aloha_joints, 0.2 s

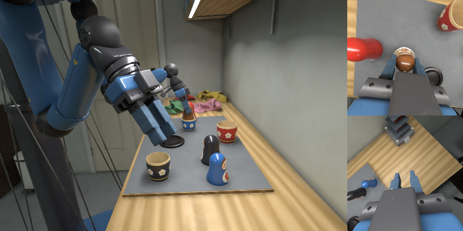R joints 30 5 133 0 -102 0, 461 -436 296, 51 -29 -81, -50 -87 0, 28. L joints 6 4 106 2 -88 -5, 530 255 129, 36 0 -93, 1 -100 0, 47. Torso joints 763. Base. Camera 498 -786 449, -4 95 -32, 100 3 -6
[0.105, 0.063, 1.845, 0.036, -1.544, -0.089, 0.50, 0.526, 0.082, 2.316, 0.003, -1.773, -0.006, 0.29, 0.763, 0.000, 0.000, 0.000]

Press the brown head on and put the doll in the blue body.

[0.105, 0.064, 1.844, 0.036, -1.544, -0.089, 0.64, 0.526, 0.081, 2.316, 0.003, -1.772, -0.006, 0.29, 0.763, 0.000, 0.000, 0.000]
